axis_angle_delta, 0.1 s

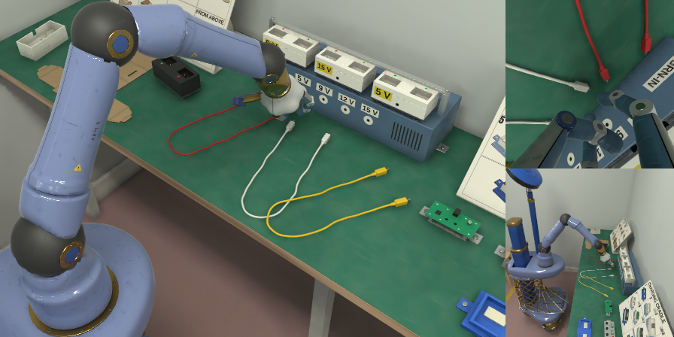R 653 -43 53, 50 11 -86, 84 19 51, 31, tips 0 28 103, 18 11 147, -18 11 147. Base. Camera -146 -605 877, 53 45 -72, 64 -77 -1

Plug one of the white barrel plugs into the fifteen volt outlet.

position: -0.6 0.2 -2.2; rotation: 0.00 0.00 -1.00 2.0; gripper: 3.1; index: 0.0 0.0 0.1; middle: 0.0 0.0 0.1
